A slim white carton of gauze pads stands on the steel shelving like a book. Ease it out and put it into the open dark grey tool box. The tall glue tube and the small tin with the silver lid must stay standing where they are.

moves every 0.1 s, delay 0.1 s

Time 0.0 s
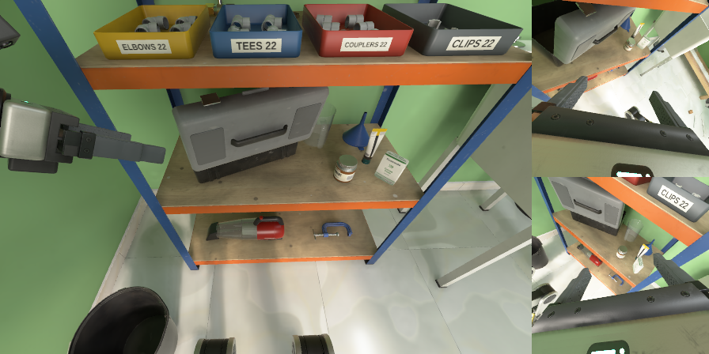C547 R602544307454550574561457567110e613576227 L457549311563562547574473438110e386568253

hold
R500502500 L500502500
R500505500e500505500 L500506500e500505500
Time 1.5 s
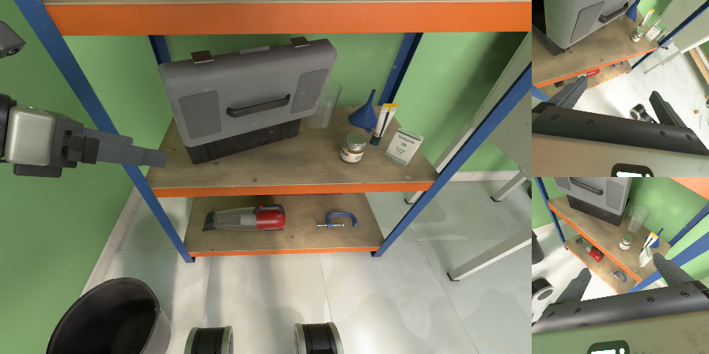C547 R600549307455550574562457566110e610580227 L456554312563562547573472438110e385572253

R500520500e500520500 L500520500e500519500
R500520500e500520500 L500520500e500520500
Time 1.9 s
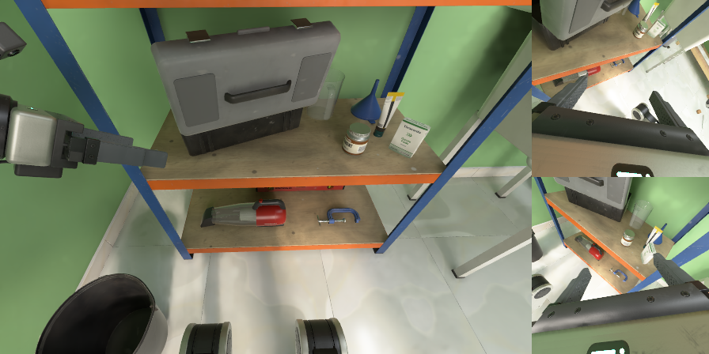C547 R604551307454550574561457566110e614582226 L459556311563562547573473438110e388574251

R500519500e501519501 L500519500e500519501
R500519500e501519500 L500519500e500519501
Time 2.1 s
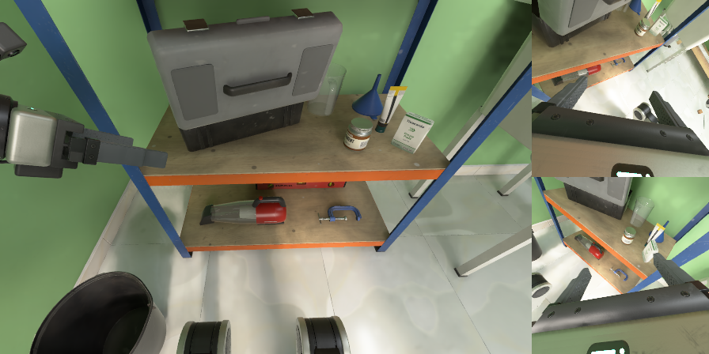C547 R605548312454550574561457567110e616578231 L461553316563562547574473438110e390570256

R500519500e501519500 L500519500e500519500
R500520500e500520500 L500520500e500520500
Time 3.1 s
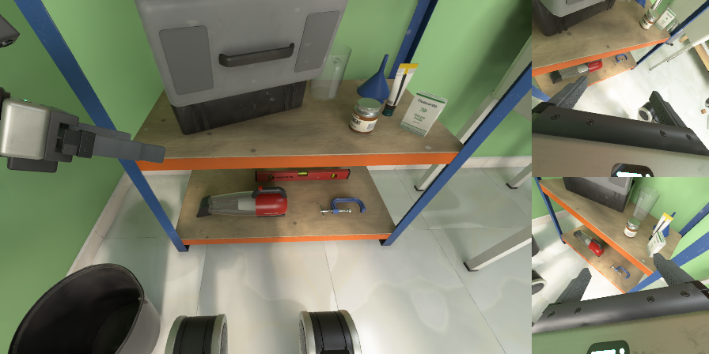C546 R603545310453550573560457567110e615576230 L458550312562562548574472439110e388568253

R500493506500499501500
R501483512499498502500
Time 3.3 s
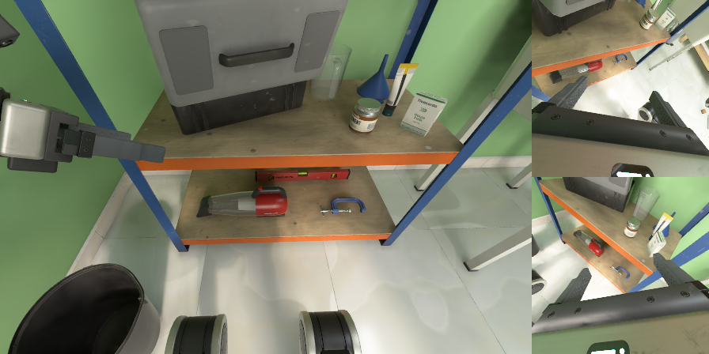C546 R603544311453549573560458568110e616575231 L458550312562562548574473439110e388568253

R501474518499497502500
R500468523498496503500
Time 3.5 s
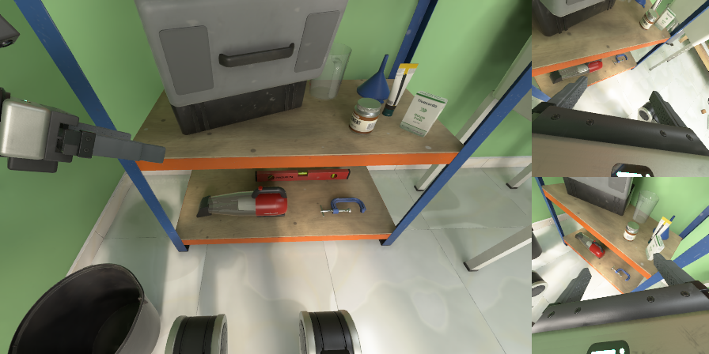C546 R603540313451549572560459569110e618573232 L458550312562562548574473439110e388568253

R499463526498495506500
R498460528499494508497
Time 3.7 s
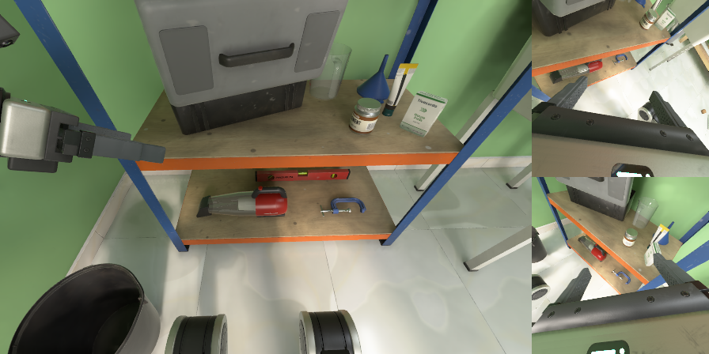C546 R603530320445549568558463573110e626560238 L458550312562562548574473439110e388568253

R499461532502493512500
R501464536505494517500
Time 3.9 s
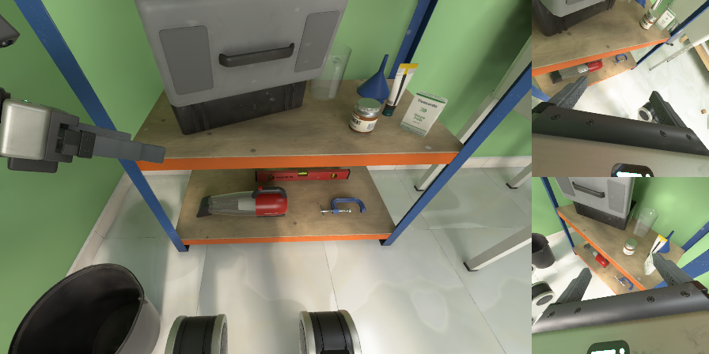C546 R602523325440546566557467575107e628554240 L458550312562562548574473439110e388568253

R502473542510499523500
R500485547514504526500
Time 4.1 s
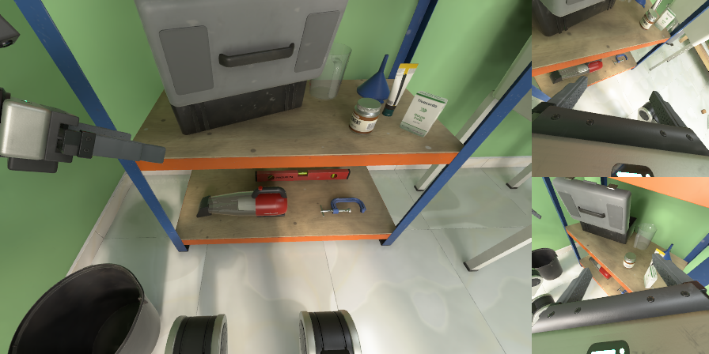C546 R603515336431529566560473575107e631543244 L458550312562562548574473439110e388568253

R494500548515508525500e494520509
R487510545513512523500e490532509
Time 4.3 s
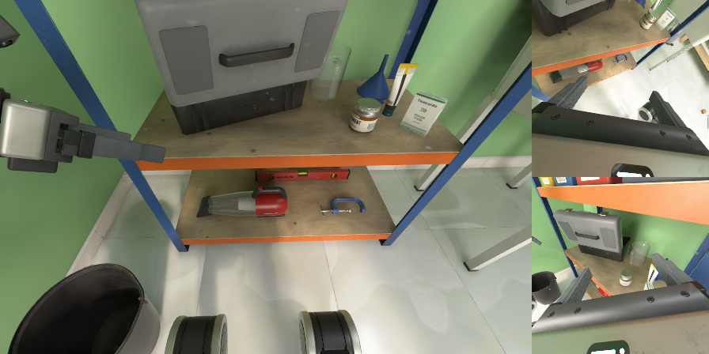C546 R602514347431508572569478569107e630546246 L458550312562562548574473439110e388568253

R483519541510514522500e486539510
R483524538507515520497
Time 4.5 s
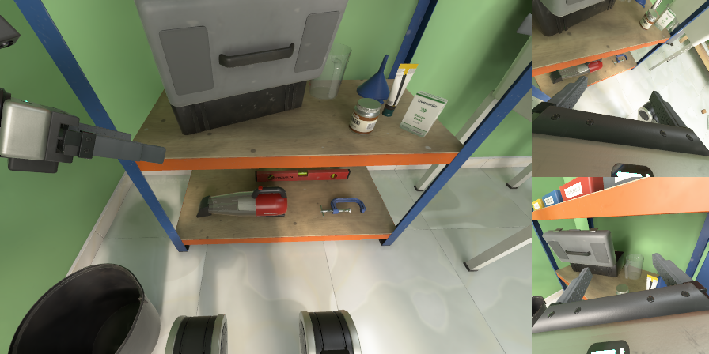C546 R598518356439492579579485560107e627554248 L458550312562562548574473439110e388568253

R486529534505517518500
R489533530504518517500
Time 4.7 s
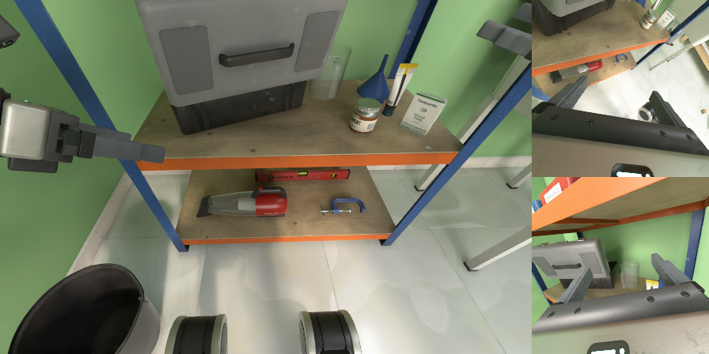C546 R596524364451482585587495549104e624561250 L458550312562562548574473439110e388568253

R492536526503518516500
R493536522502519514500
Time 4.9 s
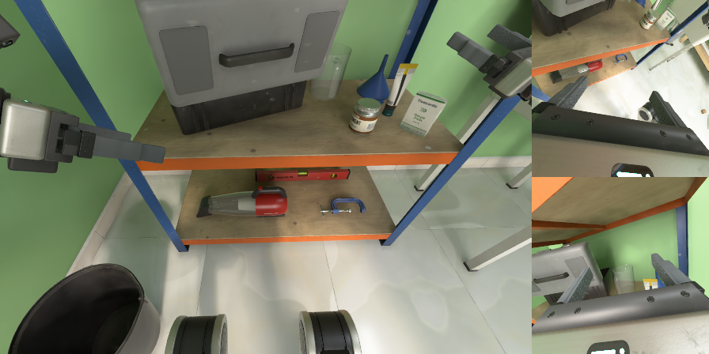C546 R594532370466475591593505536104e620568251 L458550312562562548574473439110e388568253

R495534517501519513500
R497531513499519511497e499498509
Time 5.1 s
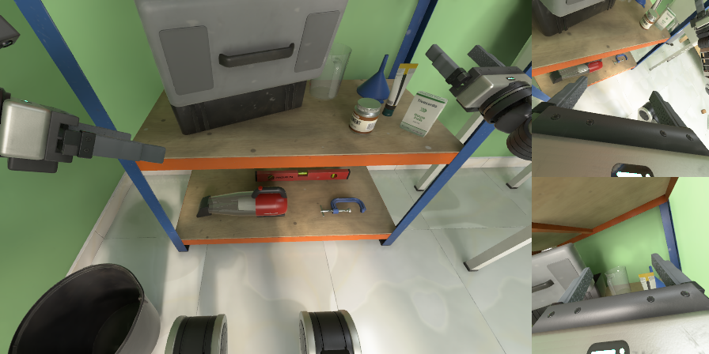C546 R593539374482472594596514523104e618569253 L458550312562562548574473439110e388568253

R502529511494519508500
R509528510489519506500
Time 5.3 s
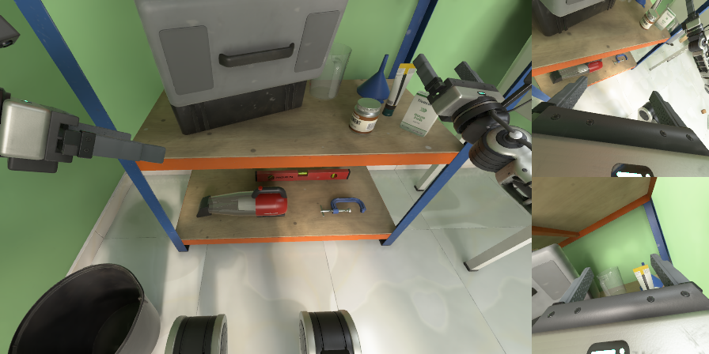C546 R592544376493473596597520512101e618569254 L458550312562562548574473439110e388568253

R516526509485519503500
R520522508481519501500
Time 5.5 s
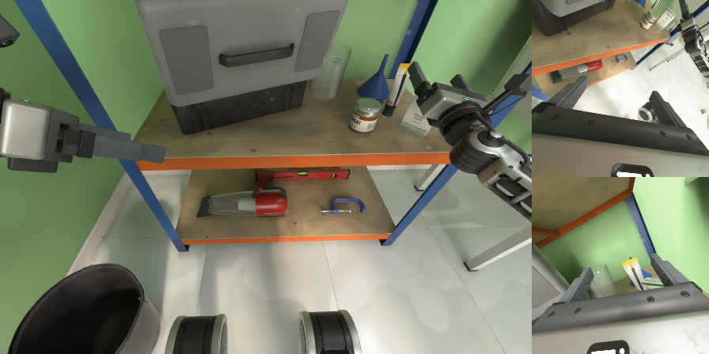C546 R596551378512486598597524492101e620564259 L458550312562562548574473439110e388568253

R520517506478520500500
R516515504476520500500
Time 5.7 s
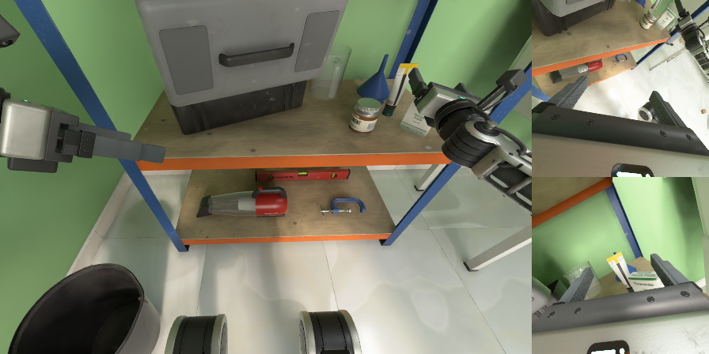C546 R600555380527501596594521473101e620561263 L458550312562562548574473439110e388568253

R511513503477517500500
R507510502480514500500
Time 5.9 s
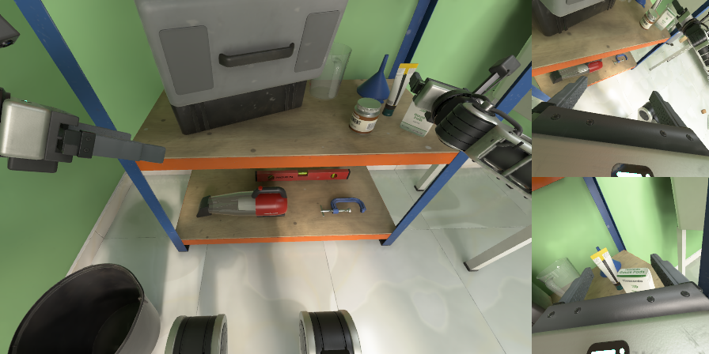C546 R603557380537514592591516461101e619560266 L458550312562562548574473439110e388568253

R504507501486511500500
R502505500491507500500
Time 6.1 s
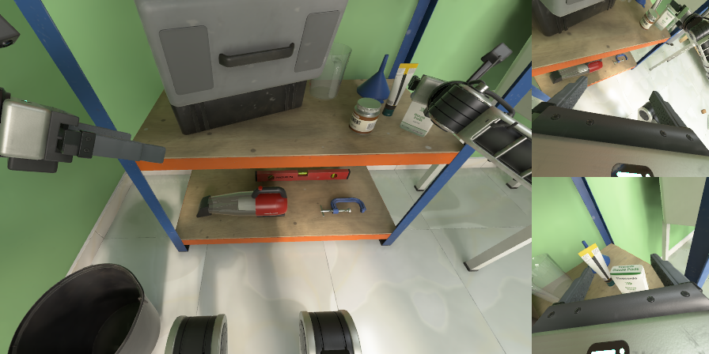C546 R604559381545526585587510451101e616559272 L458550312562562548574473439110e388568253

R502503500495505500500
R502501500497503500500
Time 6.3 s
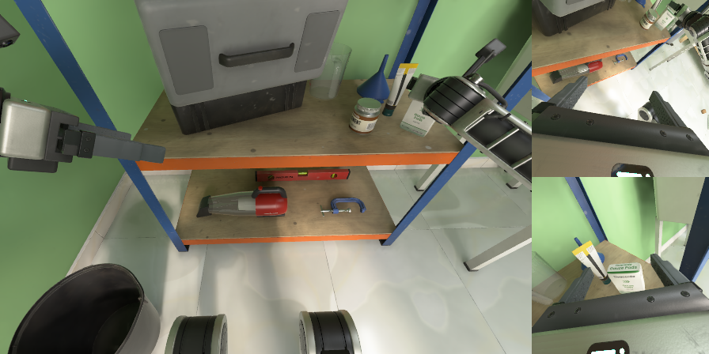C546 R604560380549531581584507446101e614559275 L458550312562562548574473439110e388568253

hold
hold
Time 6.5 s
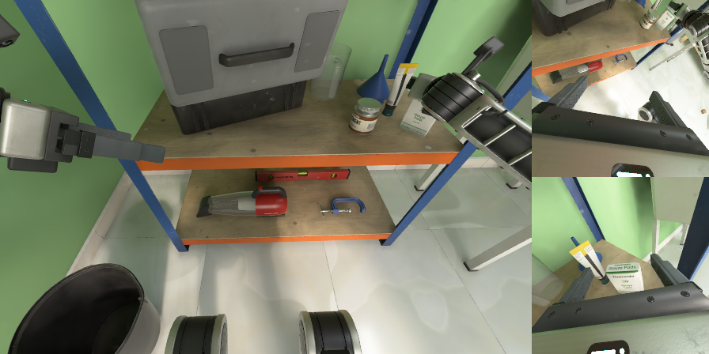C546 R605560380551532580583506445101e613559276 L458550312562562548574473439110e388568253

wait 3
R501507502499502500500
R502516506497505500500
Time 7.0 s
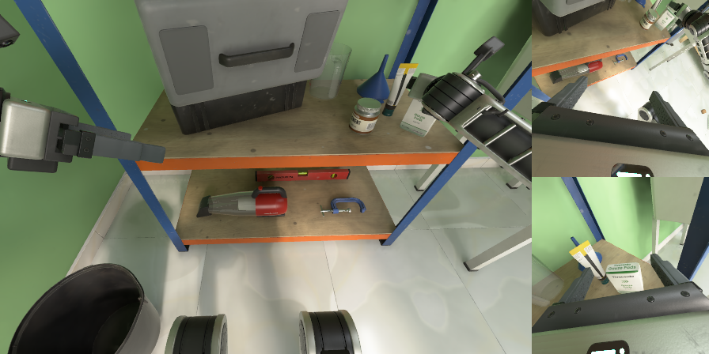C546 R604560381551532580583506445101e613559276 L458550312562562548574473439110e388568253

R504523509495507501500
R505526509494507501500
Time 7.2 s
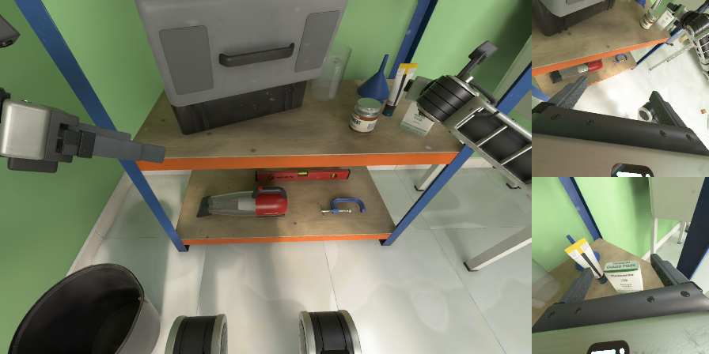C546 R605565382555535576580504441101e609561280 L458550312562562548574473439110e388568253

R505526509495506501500
R505523508496505501500
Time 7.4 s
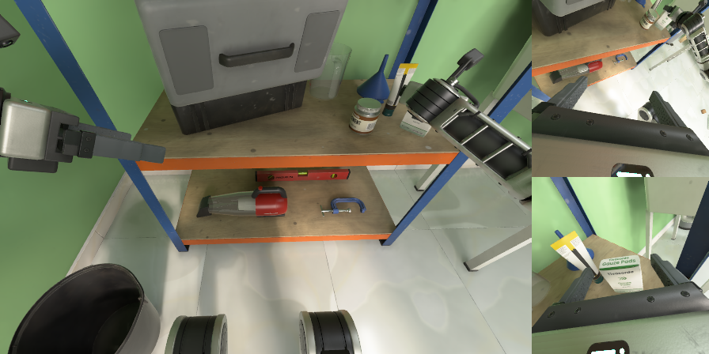C546 R606571384558538572577502436101e606562282 L458550312562562548574473439110e388568253

R505517506498503500500
R504512505499501500495
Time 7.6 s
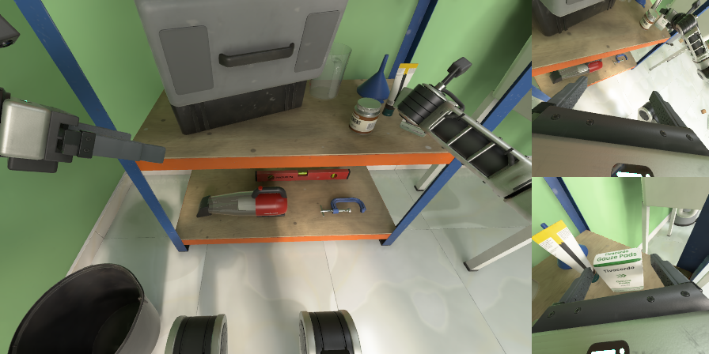C546 R608576386561541568575501434101e604563283 L458550312562562548574473439110e388568253

R503508503
R502505502
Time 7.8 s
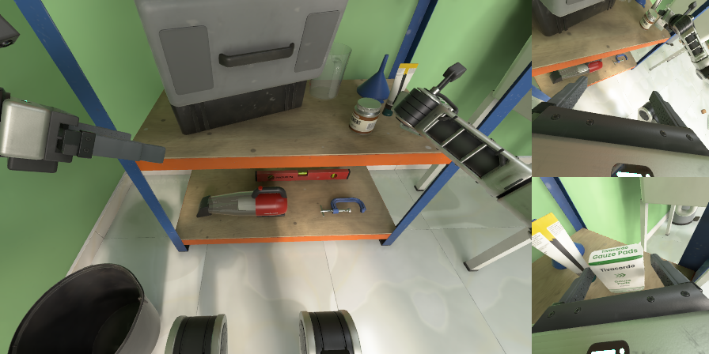C546 R608578387561541568575500433096e603563284 L458550312562562548574473439110e388568253

hold
hold
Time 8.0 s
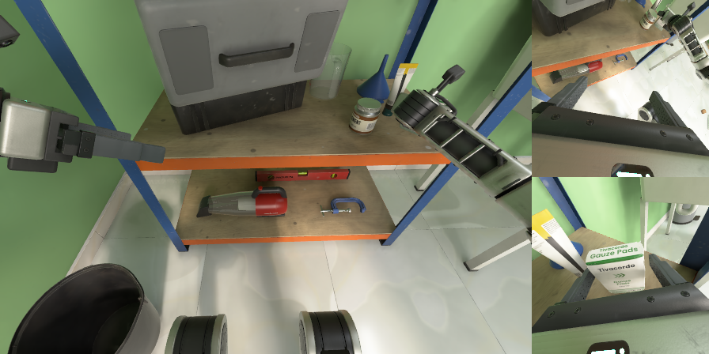C546 R609579387561541568575500433096e603564284 L458550312562562548574473439110e388568253

R500500500500500500488
R500500500
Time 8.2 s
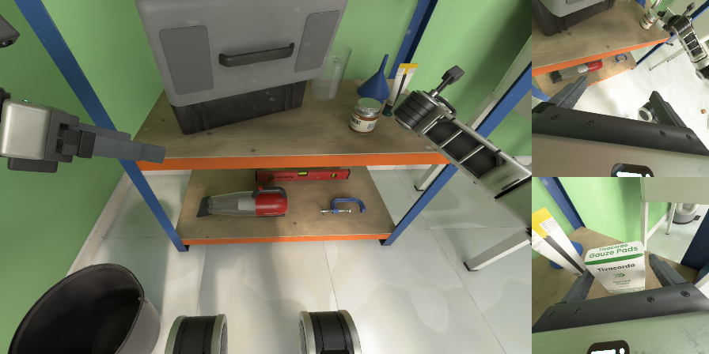C546 R609579387561541568575500433096e603564284 L458550312562562548574473439110e388568253

R500500500500500500485
hold
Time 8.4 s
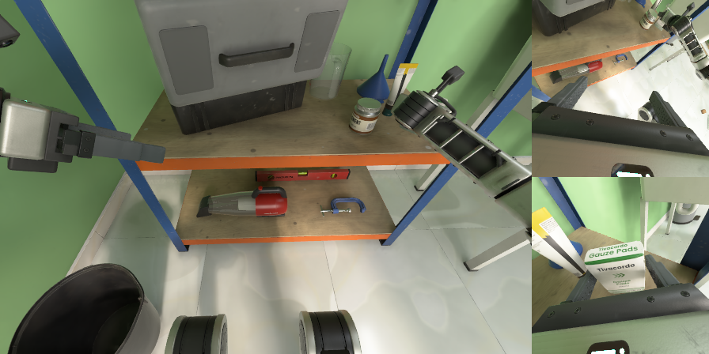C546 R609579387561541568575500433073e603564284 L458550312562562548574473439110e388568253

hold
hold
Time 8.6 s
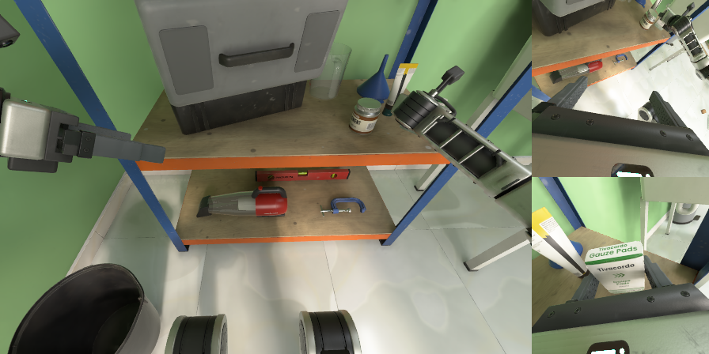C546 R609579387561541568575500433072e603564284 L458550312562562548574473439110e388568253

R499496499500500500496
R498491498
R496486496500498500500
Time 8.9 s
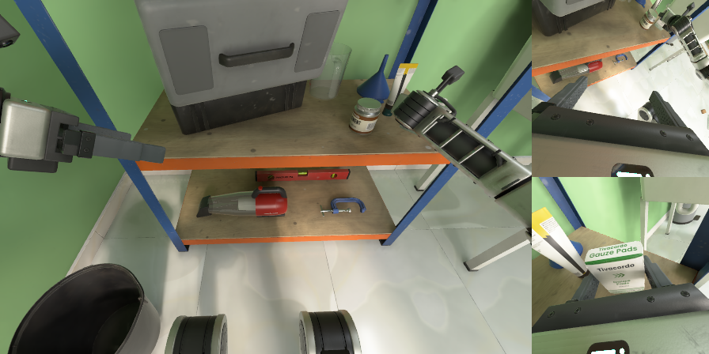C546 R608578387561541568575500433071e603563284 L458550312562562548574473439110e388568253

R492483493501496500500
R486483487501493499500
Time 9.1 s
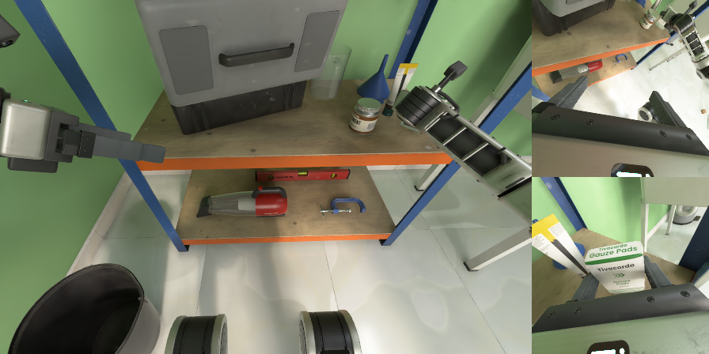C546 R608575386560541569575500434071e604563283 L458550312562562548574473439110e388568253

R479486481501489499500
R473489477501485499500
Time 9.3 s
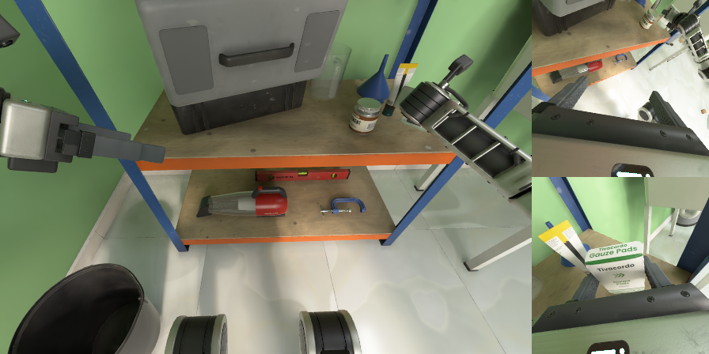C546 R605572384557540572579500438071e607562281 L458550312562562548574472439110e388568253

R468492476501483499500
R465494476501483498500
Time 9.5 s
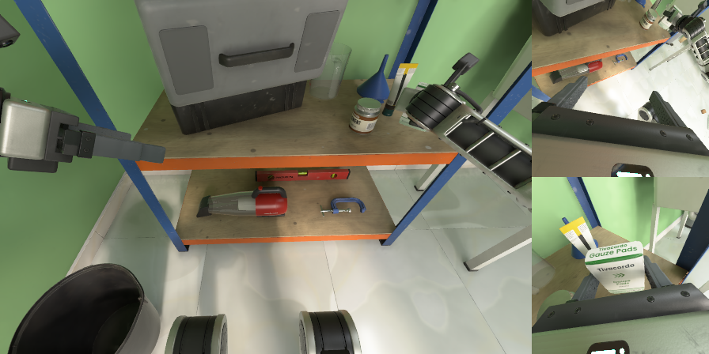C546 R597569377546539580587500450071e613561274 L458550312562562548574472439110e388568253

R463495477500483498500
R461497478500482498500
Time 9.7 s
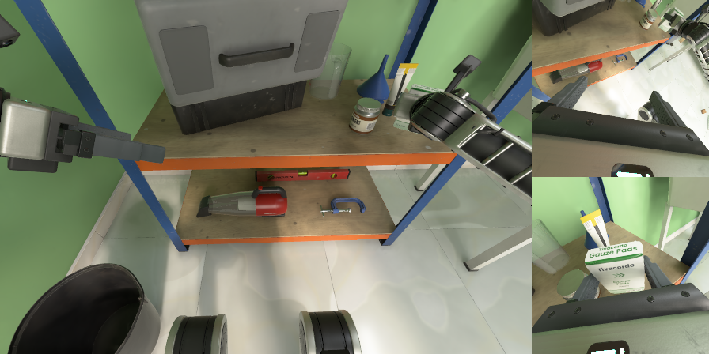C546 R589567372536537585592499462071e617560270 L458550312562562548574472439110e388568253

R460498479500482498500
R459499479499483498500
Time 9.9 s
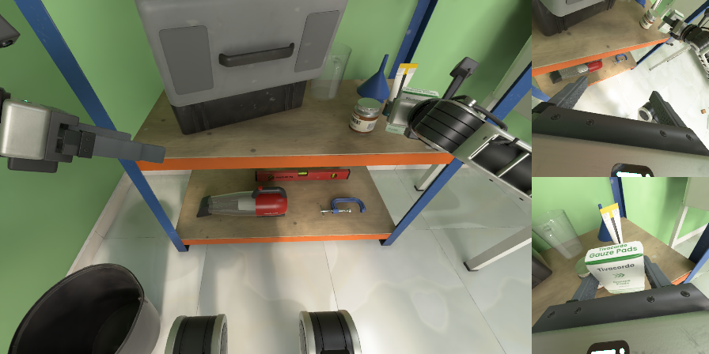C546 R583567368527537589596498471071e618559269 L458550312562562548574472439110e388568253

R457499480499483497500
R456500480499482497500
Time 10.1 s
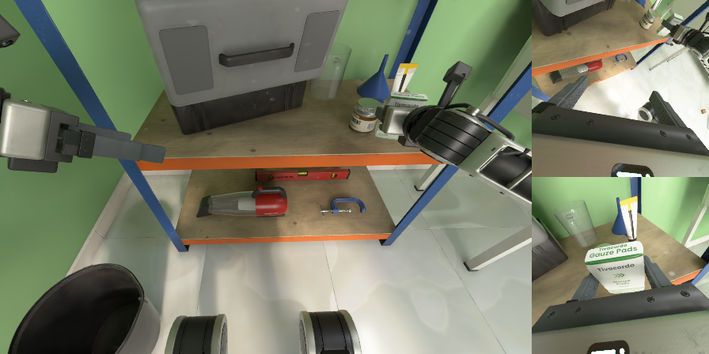C546 R572566362514537592599496487071e619558267 L458550312562562548574472439110e388568253

R456500480499483498500
R455499480500483498500
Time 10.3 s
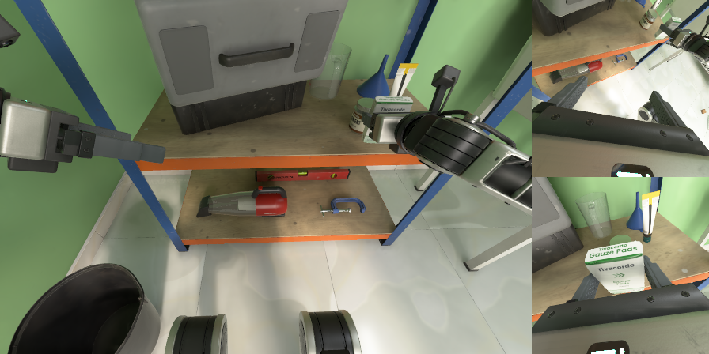C546 R564566359505537593600494497071e619558266 L458550312562562548574472439110e388568253

R454499481500483498500
R453500481500482498500
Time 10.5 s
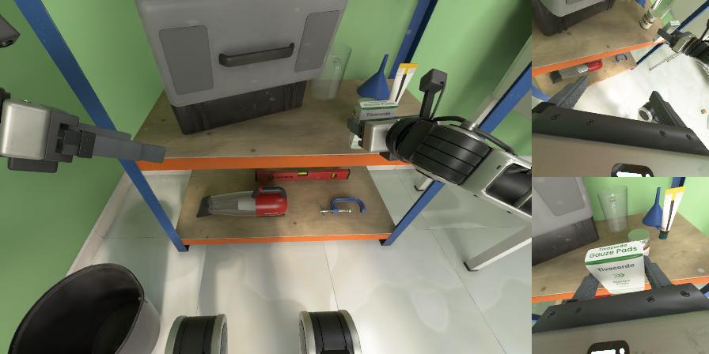C546 R555566354494538592599492510071e619558267 L458550312562562548574472439110e388568253

R452500480500482497500 L501501500500500500481
R451499480500483497500 L507503503501500502500
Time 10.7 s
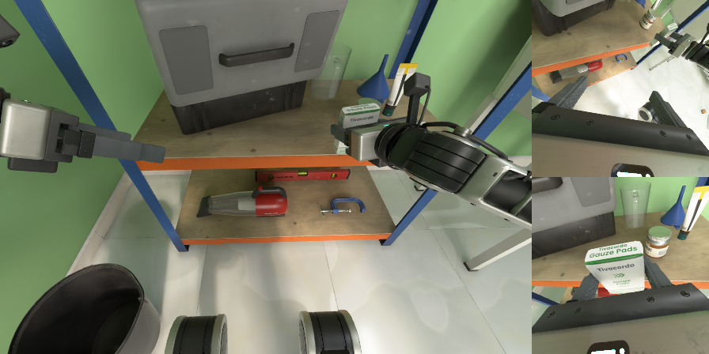C546 R542566349479538590596490527071e616560270 L458550312562562548574473439110e388568253

R451500481499483497500 L515505506502501504463
R450500480499483498500 L524506508503502507500
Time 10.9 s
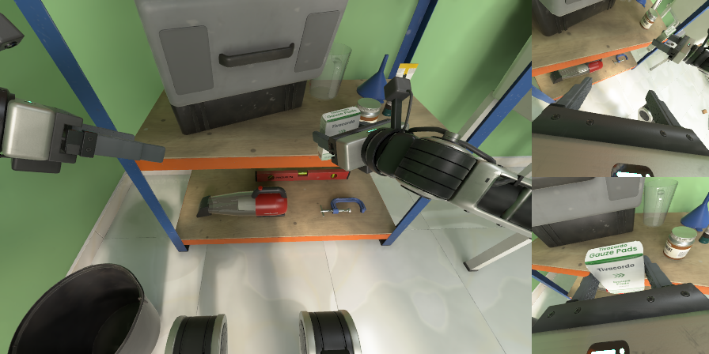C546 R531566344469539587591488539071e613562274 L461551313561563548575475439076e389568256

R450500480500483498500e479512517 L532506510504502509481
R450500481500484497500 L538501511504502510500
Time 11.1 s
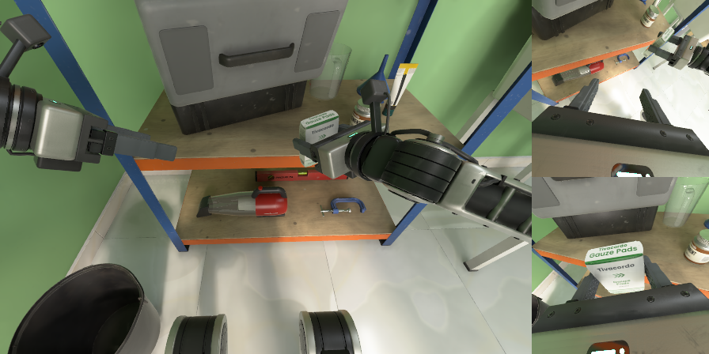C546 R523566341461540583587487547071e611563276 L465552315559565548575479437073e390567260

R451500482500485497500 L540496509504503510500
R457500484500487498500 L536492506503503508500
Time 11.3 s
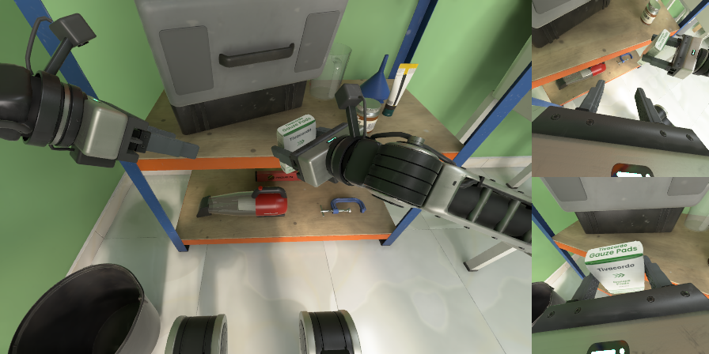C546 R509566335450541576578484560071e602566283 L475552318553568550575489435054e399564276

R465500487500489498500 L529489504502502506500
R474500490500492499500 L521490502502502504500
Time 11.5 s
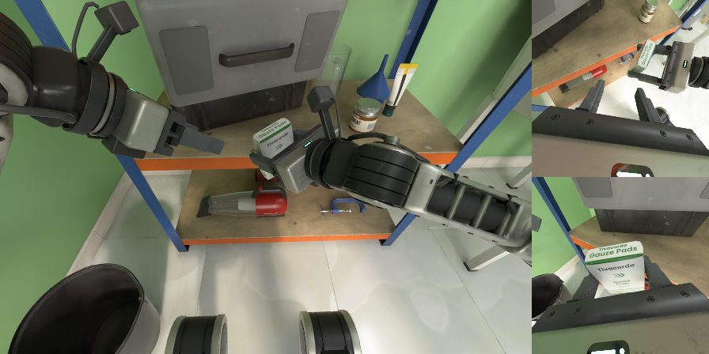C546 R502566333445541573574483565071e599567284 L481551319551570550575493434054e403562280

R483500494500495499500 L514492501501502502500
R490500497 L508495501
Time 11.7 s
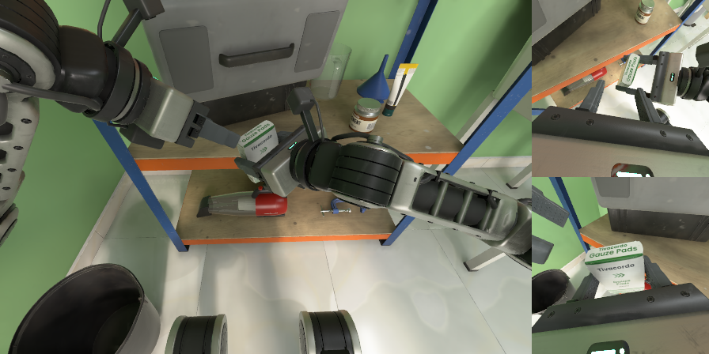C546 R495566330441542569569482570071e596567287 L486548319549571550574497433054e408559286

R495500498500499500500 L504497501500501500500
hold
